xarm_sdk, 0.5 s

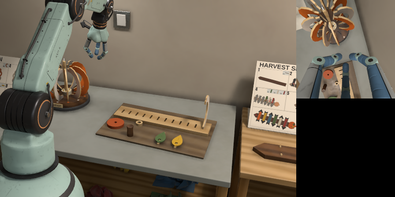R 668 67 258, 18 22 -96, 67 -74 -4, 22, tips 0 -19 146, 16 10 146, -17 10 146. Base. Camera -781 -531 831, 87 21 -45, 25 -97 3
arm.set_servo_cartesian([667.7, 67.4, 257.5, -177.3, -16.4, 41.2])
arm.set_gripper_position(134)
arm.move_thumb(0.0, -18.9, 146.1)
arm.move_index(16.3, 9.8, 146.3)
arm.move_middle(-16.9, 10.1, 146.4)
base.move(0.0, 0.0, 0.0)

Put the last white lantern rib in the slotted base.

arm.set_servo_cartesian([646.0, -57.6, 255.9, -177.4, -13.9, 29.7])
arm.set_gripper_position(133)
arm.move_thumb(0.0, -18.8, 146.1)
arm.move_index(15.6, 9.3, 146.4)
arm.move_middle(-17.2, 10.5, 146.3)
base.move(0.0, 0.1, 0.0)
